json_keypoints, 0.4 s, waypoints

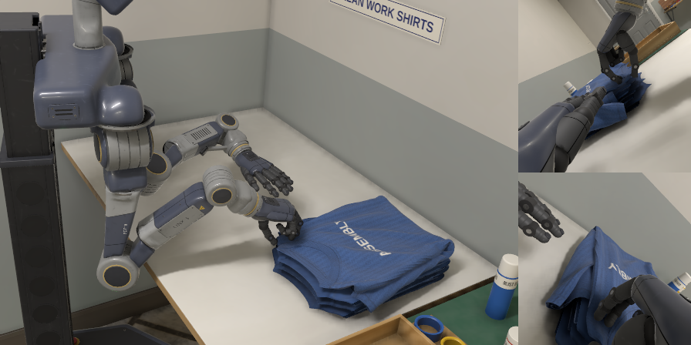R 435 -229 871, 27 2 -96, 96 8 27, 24, tips 15 25 125, 24 64 126, 6 65 125, -10 40 66, -21 39 60. L 443 -26 845, 18 -44 -88, -33 82 -47, 29, tips 56 -104 75, 27 -141 100, 4 -154 102, -18 -145 97, -40 -123 85. Base. Camera -3 -1368 1692, 27 84 -47, 96 -27 7
{"right": {"points": [403.0, -231.7, 986.2, 414.0, -231.1, 864.7, 456.5, -227.5, 876.6], "thumb": [15.2, 25.5, 124.7], "index": [23.8, 64.2, 125.7], "middle": [6.1, 65.3, 125.3], "ring": [-9.7, 40.0, 66.2], "little": [-21.1, 39.2, 59.6]}, "left": {"points": [421.3, 26.3, 950.8, 434.7, -6.0, 833.4, 450.6, -46.0, 856.4], "thumb": [56.0, -103.6, 74.7], "index": [26.9, -141.3, 99.9], "middle": [4.5, -153.6, 101.8], "ring": [-17.7, -144.9, 97.4], "little": [-40.0, -123.1, 85.2]}, "base": [0.0, 0.0, 0.000]}

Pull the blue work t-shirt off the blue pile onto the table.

{"right": {"points": [395.1, -232.8, 979.2, 428.1, -230.2, 863.0, 455.0, -227.9, 874.3], "thumb": [14.7, 33.8, 124.5], "index": [24.0, 55.7, 125.4], "middle": [6.1, 58.1, 125.5], "ring": [-9.8, 39.9, 65.7], "little": [-20.7, 39.3, 59.1]}, "left": {"points": [422.6, 25.8, 951.2, 435.9, -6.4, 833.7, 451.9, -46.6, 856.8], "thumb": [55.9, -104.0, 74.9], "index": [26.8, -143.6, 96.5], "middle": [4.7, -153.2, 102.0], "ring": [-17.5, -144.7, 97.8], "little": [-39.9, -122.9, 85.2]}, "base": [0.2, 0.0, -0.001]}
